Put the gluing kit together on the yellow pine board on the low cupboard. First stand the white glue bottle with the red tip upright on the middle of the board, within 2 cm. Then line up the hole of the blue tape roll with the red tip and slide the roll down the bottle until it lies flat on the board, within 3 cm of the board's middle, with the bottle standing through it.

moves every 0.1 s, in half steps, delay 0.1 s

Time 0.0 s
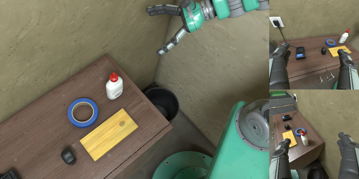C566 R523665374414550488482492598126t500425646i512574647m488574647e616585354 L450674236461538584591501542126t500575645i512426647m488426647e528615157

hold
R497502497501498499500t500506500i500494500m500494500
R493506495502496496500t500512500i500489500m500489500
R484512491503492489500t500511500i500489500m500489500
R477520486505486482500t500510499i500490499m500490499
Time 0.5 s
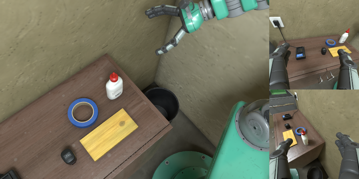C566 R521666373417553486479492597111t500435646i512564647m488564647e612584353 L450674236461538584591501542126t500575645i512426647m488426647e528615157

R468526483507482478500t500507500i500489500m500489500
R464532478510480475500t500506500i500489500m500489500
R462534475508478474500t500505500i500488500m500488500
R460534477508478474500t500506500i500490500m500490500
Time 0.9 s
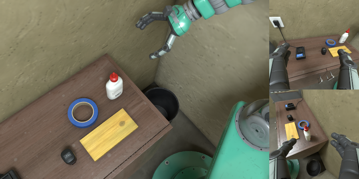C566 R514673369430568478463492593091t500443646i512551647m488551647e593582348 L450674236461539584591501542126t500575645i512426647m488426647e528615157

R463536477508480474500t500507500i500496500m500496500
R462532475510480475500t500508500i500496500m500496500
R462534475510478472500t500503500i500499500m500499500
R462534475508478474500t500505500i500491499m500491499
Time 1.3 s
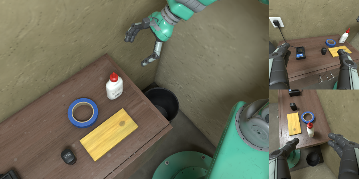C566 R506680364449582474448495585077t500451646i512545647m488545647e572585341 L450674236461539584591501542126t500575645i512426647m488426647e528615157

R466530477508480476500t500500499i500499500m500499500
R470526481507484481500t500504500
R478522485505488485500t500510499i500495500m500495500
R485514492503492492500t500503500i500501500m500501500
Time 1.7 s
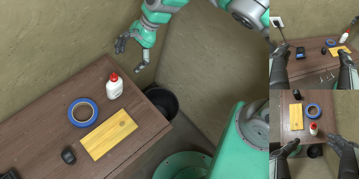C566 R501686359466590473437500578070t500455646i512542647m488542647e558590336 L450674236461539584591501542126t500575645i512426647m488426647e528615157

R492504497502496496500
hold
Rt500498500
hold
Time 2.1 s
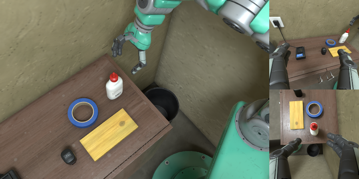C566 R500687359468591473436500577070t500456645i512543647m488543647e556591336 L450674236462538584591501541126t500575645i512426647m488426647e528615157

Ri500501500m500501500
R499506499
R496512496e492510494
R490526492
R485542489t500501500i500499500m500499500
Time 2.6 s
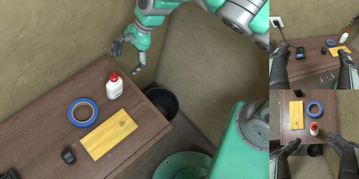C566 R499689358468591473436500577071t500455645i512544647m488544647e555593335 L450674236462538584591501541126t500575645i512426647m488426647e528615157

R480558483500498500500t500505500i500495500m500495500
R474570480
R474570477t500505500i500495500m500495500
R477560480t500505500i500495500m500495500
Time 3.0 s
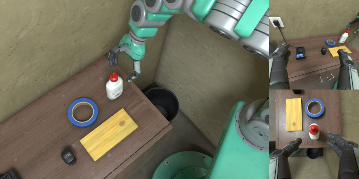C566 R494702355469591472435501576064t500459645i512540647m488540647e548599337 L450674236461538584591501542126t500575645i512426647m488426647e528615157

R482550483t500505500
R486542488t500502500i500498500m500498500e479526497
R490530492t500505500i500495500m500495500
R495520494t500505500i500495500m500495500
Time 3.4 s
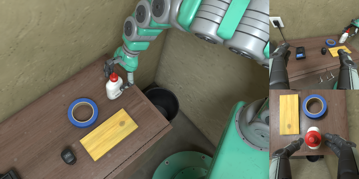C566 R491712352469591473435501576056t500463645i512536647m488536647e543605337 L450674236461538584591501542126t500575645i512426647m488426647e528615157

R496510496i500495500m500495500
Rt500505500i500495500m500495500
R500500500t500505500i500495500m500495500
Rt500505500i500495500m500495500
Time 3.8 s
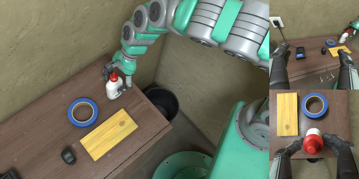C566 R490714351469591473435500576044t500469645i512530647m488530647e543605337 L450674236462538584591501541126t500575645i512426647m488426647e528615157

Rt500505500i500495500m500495500
Rt500499500i500495500m500495500
Rt500504499i500497499m500497499
Rt500510497i500493498m500493498
Rt500518495i500490497m500490497
R500494500t500518495i500489497m500489497
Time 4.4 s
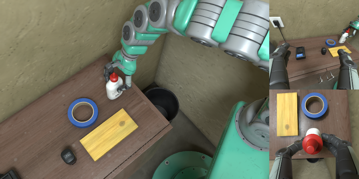C566 R490714351469591473435500576037t500472645i512526647m488526647e543605337 L450674236462538584591501541126t500575645i512426647m488426647e528615157

R500484497t500517495i500487497m500487497
R500468492
R498450483i500487496m500487496
R497442473
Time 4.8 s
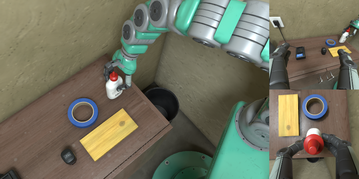C566 R490709350469591473435500576035t500474645i512526647m488526647e545602334 L450674236462538584591501541126t500575645i512426647m488426647e528615157

R496448460
R496462447
R495474435
R494484422e512498427
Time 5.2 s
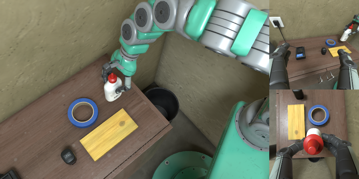C566 R489700340468591473435500576035t500474645i512526646m488526646e549598323 L450674236462539584591501541126t500575645i512426647m488426647e528615157

R495492408
R494504403
R494512409
R494518425
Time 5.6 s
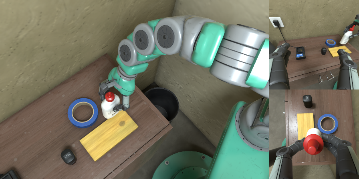C566 R488700321469591473435500576035t500474645i512526646m488526646e551599307 L450674236462539584591501541126t500575645i512426647m488426647e528615157

R495524440500502500500
R496524460
R499518474
R501510489
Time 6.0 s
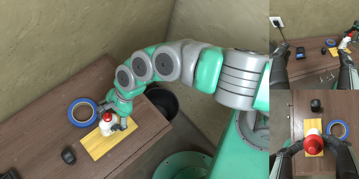C566 R487704310468591473436500577035t500474645i512526646m488526646e550601301 L450674236462538584591501541126t500575645i512426647m488426647e528615157

hold
hold
hold
R500502500
R500506500
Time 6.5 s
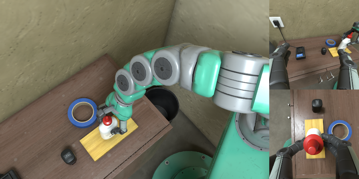C566 R487705309468591473436500577035t500474645i512526646m488526646e550602301 L450674236462538584591501541126t500575645i512426647m488426647e528615157

R501510501e496508498
R503514503
R501514501
R500512500
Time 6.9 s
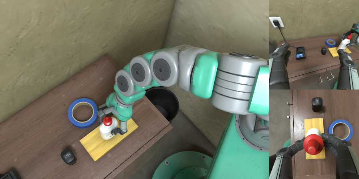C566 R487708309468591473436500577035t500474645i512526646m488526646e549603301 L450674236462538584591501541126t500575645i512426647m488426647e528615157

R500508500
R500506500t500512497i500490498m500490498
Rt500504499i500497499m500497499
Rt500499500i500501500m500501500
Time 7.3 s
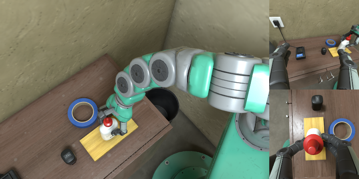C566 R487710309468591473436500577036t500473645i512526647m488526647e548604302 L450674236462538584591501541126t500575645i512426647m488426647e528615157

Rt500499500i500501500m500501500
Rt500498500i500502500m500502500
Rt500498500i500502500m500502500
Rt500497500i500503500m500503500
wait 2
Rt500499500
hold
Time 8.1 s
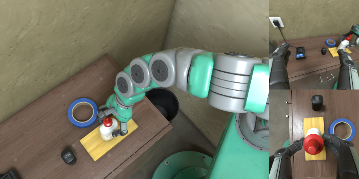C566 R487710309468591473436500577045t500469646i512531647m488531647e548604302 L450674236462538584591501541126t500575645i512426647m488426647e528615157

hold
R503492503t500495500i500505500m500505500
R507482505t500489500i500511500m500511500
R512466511t500484500i500516500m500516500
R516450515t500482500i500518500m500518500
R524432521497496503500t500481500i500519500m500519500
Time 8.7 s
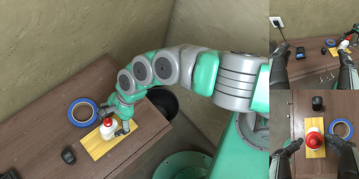C566 R489705311468591473436500577069t500456646i512542647m488542647e552600301 L450674236462538584591501541126t500575645i512426647m488426647e528615157

R530420524494492505500t500481500i500519500m500519500e543460515
R527420527491488508500t500481500i500519500m500519500
R523432525488484508500t500485500i500517499m500517499
R511446525487484509500
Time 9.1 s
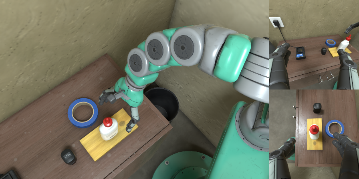C566 R495689316466588467431500572116t500433646i512566647m488566647e561591307 L450674236462538584591500541126t500575645i512426647m488426647e528615157

R499464525490486509500t500493499
R483488526491488508500t500497499
R467510527491486508500
R452534524487482512500
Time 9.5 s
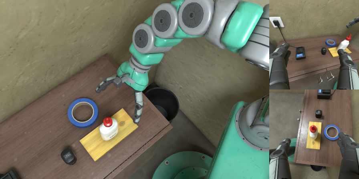C566 R493683321464583458424501565126t500425645i512574646m488574646e558589320 L450674236461538584591501542126t500575645i512426647m488426647e528615157

R442554522484480515500
R439564522482478516500e425562602
R439566522482478516500e423574596
R439568519483476518500
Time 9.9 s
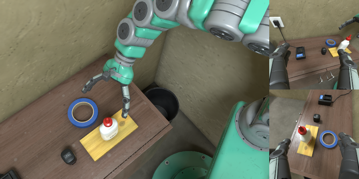C566 R481693325465574443415500552126t500425645i512574646m488574646e543601342 L450674236461538584591501542126t500575645i512426647m488426647e528615157

R441570521483476518500
R445570520482478516500e433596590
R448570517482480516500
R457564512486484515500
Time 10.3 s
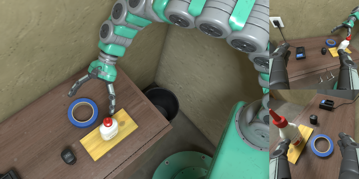C566 R470707329468562428407495537126t500425645i512574646m488574646e529620361 L450674236461538584591501542126t500575645i512426647m488426647e528615157

R466552509492490510500
R476536506496494504500
R484524503497498503500
R493512501
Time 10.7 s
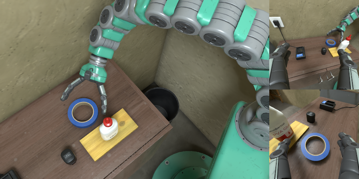C566 R463717331471556423405492530126t500425645i512574646m488574646e523632369 L450674236461538584591501542126t500575645i512426647m488426647e528615157

R497506500
hold
hold
R501502499
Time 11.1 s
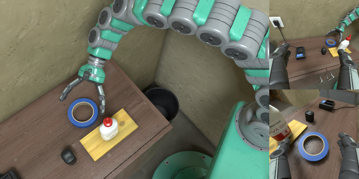C566 R462718331470556423405491531126t500425645i512574646m488574646e523632369 L450674236462538584591501542126t500575645i512426647m488426647e528615157

R499506496
R499512493
R496524487
R495532486
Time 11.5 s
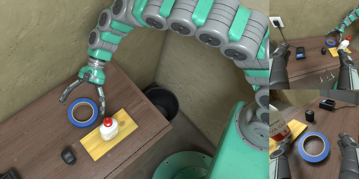C566 R462721330470556423405491530126t500425645i512574646m488574646e522634369 L450674236462538584591501542126t500575645i512426647m488426647e528615157

R495538488
R496536493t500503500i500497500m500497500
R499530496t500506502i500495502m500495502
R500524497t500503500i500497500m500497500
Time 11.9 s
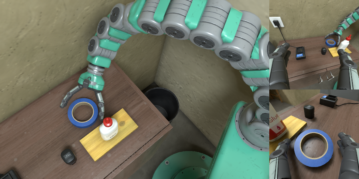C566 R461728328470556423405492531126t500428646i512571647m488571647e519640369 L450674236461538584591501542126t500575645i512426647m488426647e528615157

R501518499t500506500i500494500m500494500
R500512500t500510499i500489499m500489499
R500506500t500510500i500489500m500489500
Rt500509500i500489500m500489500
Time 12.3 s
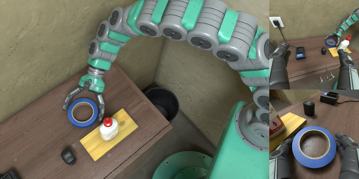C566 R461731328470556423405491531107t500437645i512561647m488561647e518642369 L450674236461538584591501542126t500575645i512426647m488426647e528615157

Rt500500501i500495500m500501500
Rt500494500i500496500m500501500
Rt500502501i500497500m500494501
Rt500516502i500489501m500484502
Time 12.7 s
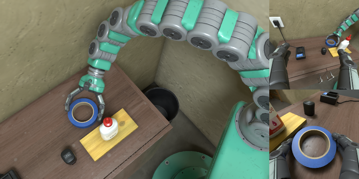C566 R461731328470556423405491531106t500435646i512555647m488561646e518642369 L450674236462538584591501541126t500575645i512426647m488426647e528615157

Rt500527501i500481500m500477501
Rt500527501i500482500m500477501
Rt500527500i500482499m500474500
Rt500527500i500481499
hold
R500492500
R500478500
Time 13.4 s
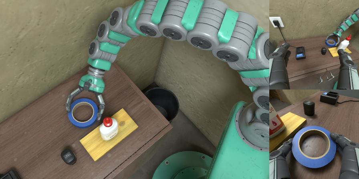C566 R461731328470556423405491531099t500439646i512551647m488559647e519641369 L450674236462538584591501542126t500575645i512426647m488426647e528615157

R500456500
R501436499
R504416496
R509402495t500518500i500499500m500477501
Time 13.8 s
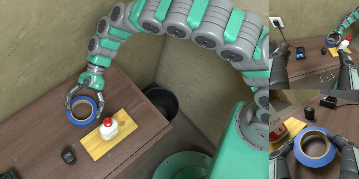C566 R461720328470556423405491531089t500442646i512535646m488561646e522631366 L450674236462538584591501541126t500575645i512426647m488426647e528615157

R512394492t500510501i500508501m500481502
R513392491t500505501i500512501m500484502
R516394488t500502501i500512501m500487502
R518392487t500501500i500509500m500489502
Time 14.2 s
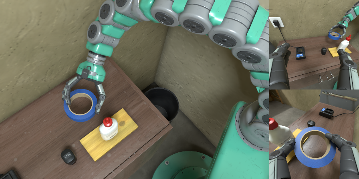C566 R464699326470556423405491531093t500441646i512542647m488561646e530615361 L450674236462538584591500541126t500575645i512426647m488426647e528615157

R519400485t500501500i500507499m500491501
R525412480t500501500i500505499m500492501
R541436468t500505501i500501500m500490501e541450455
R556458458t500510501i500497500m500488501
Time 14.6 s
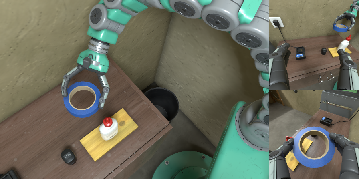C566 R469679322469556423405491531100t500438645i512550647m488559646e539602353 L450674236462538584591500541126t500575645i512426647m488426647e528615157

R565480452t500516501i500491500m500484501
R566500451t500522501i500488500m500479501
R555518459
R538528471i500493500m500477501
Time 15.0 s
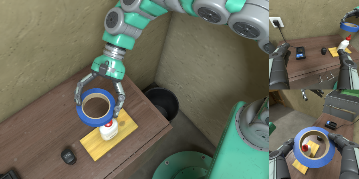C566 R482675312469556423405491531092t500441646i512541647m488560646e548596344 L450674236462538584591500541126t500575645i512426647m488426647e528615157

R523528484t500513501i500499500m500480501
R512520492t500509501i500504500m500483501
Rt500507500i500507500m500485501
R501504499t500506500i500507500m500486501
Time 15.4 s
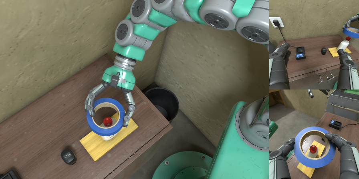C566 R487680309470556423405491531092t500441646i512539647m488560646e548597343 L450674236462538584591501541126t500575645i512426647m488426647e528615157

Rt500505500i500506500m500488501
Rt500505501m500489501
Rt500505501i500503500m500490501
R501504501t500505501i500503500
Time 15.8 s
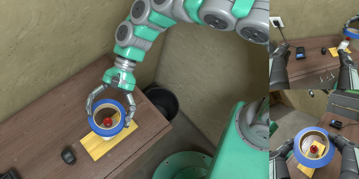C566 R487681309470556423405491531097t500438645i512546647m488559646e548597343 L450674236462538584591501541126t500575645i512426647m488426647e528615157

R501512501501500499500t500505501m500491501
R500524500504500499500t500506501i500500499m500490501
R500536500t500510501i500497499m500487501
R500548500504500499500t500514502i500494500m500484501e479526497
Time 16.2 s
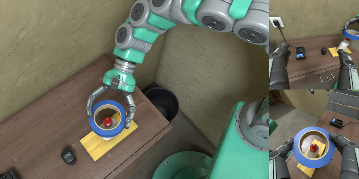C566 R487685309470557424405491530097t500438645i512547646m488559646e546599343 L450674236461538584591501542126t500575645i512426647m488426647e528615157

R500558500t500513501i500496500m500485501e475532499
R501566499503500497500t500511501i500498500m500486501
R501568499501500499500t500508501i500502500m500488501
R500568500t500506501i500503500m500488501
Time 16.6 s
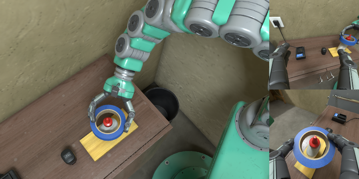C566 R487699309471559424405492530095t500440645i512543646m488559646e541607345 L450674236461538584591501542126t500575645i512426647m488426647e528615157

R499566501t500505501i500504500m500489501
R500566500m500490501
R500564500t500505501
R501558501t500505501i500502500
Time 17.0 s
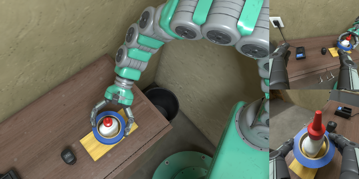C566 R487713309471559424405492530097t500439645i512547647m488559646e535616350 L450674236461538584591501542126t500575645i512426647m488426647e528615157

R501550501m500491501e481536509
R500540500t500506501i500501500m500490501
R500530500t500509501i500498500m500487501
R501522499t500511501i500496500m500486501
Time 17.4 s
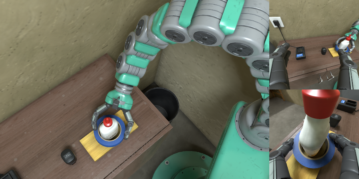C566 R487722309471559425405492530098t500438645i512548647m488559646e531623352 L450674236461538584591501542126t500575645i512426647m488426647e528615157

R500518500t500512501i500495500m500485501
R500514500t500511501i500497500m500486501
R500512500t500509501i500499500m500487501
Rt500507501i500502500m500488501
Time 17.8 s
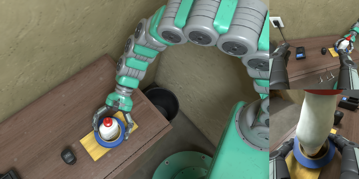C566 R487725309471559425405492530095t500439645i512544647m488559645e530626353 L450674236462538584591501541126t500575645i512426647m488426647e528615157

Rt500506501i500503500m500489501
Rt500505501m500490501
Ri500503500
Rt500504500i500501500m500493501
R500498500t500502500m500498500
R500496500t500499500i500499500m500501500
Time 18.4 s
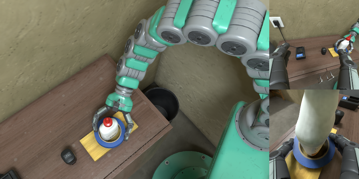C566 R487726309471559425405492530098t500438645i512547647m488559645e530626353 L450674236462538584591501542126t500575645i512426647m488426647e528615157

R500494500i500501500m500502500
R500494500t500498500m500502500
R500494500t500498500i500503500m500502500
R501492501t500496500i500507500m500505500
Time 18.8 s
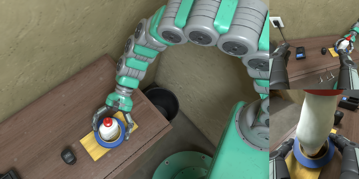C566 R487725309471559425405492530101t500436645i512547647m488561645e531625353 L450674236462538584591501542126t500575645i512426647m488426647e528615157

R503488506t500493500i500518500m500509501
R504484510t500492501i500520500
R505474517t500492501i500519500m500508501
R509460525
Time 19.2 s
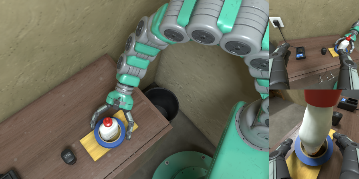C566 R488722310471559425405492530123t500428645i512566647m488571646e533622353 L450674236462538584591501541126t500575645i512426647m488426647e528615157

R514442533
R515430538e535450500
R515422540e538448498
R515418540e540448502
